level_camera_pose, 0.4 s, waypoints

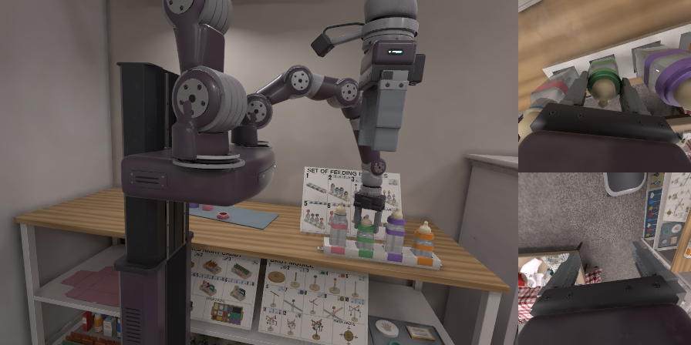R 167 15 404, 0 100 0, 18 0 98, 94. L 405 348 960, 1 100 0, 79 0 -62, 56. Base. Camera 455, 1 17 98, 100 -5 0
R542504351500600500518500598094 L601587490501600500579500438056 B500500500

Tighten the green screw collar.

L601587490500600501577501436070
